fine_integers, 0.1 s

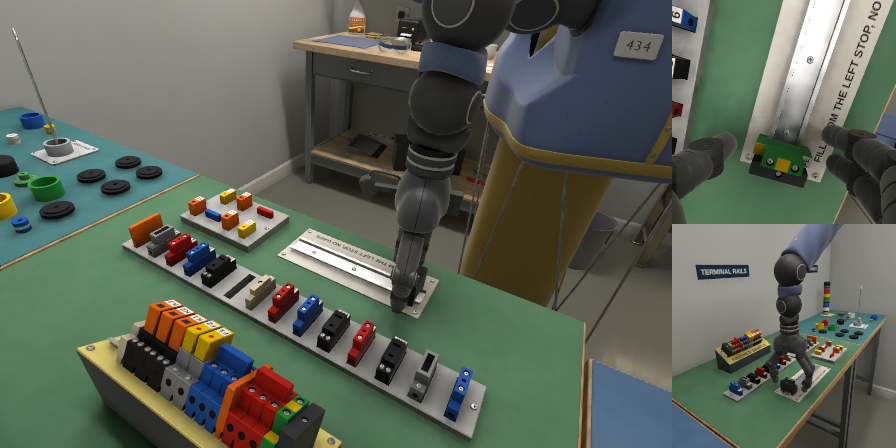R 535 -398 39, 0 -1 -100, -100 9 0, 84, tips 0 -57 176, 15 45 178, -15 53 178. Camera 983 -429 418, -81 -15 -56, -21 98 5
53534,-39816,3860,21175,-23118,144,8369,0,-5681,17601,1517,4540,17802,-1517,5337,17815

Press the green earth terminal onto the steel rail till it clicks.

53519,-39848,3857,21179,-23115,140,7307,0,-4828,17660,1517,4426,17799,-1517,4647,17815
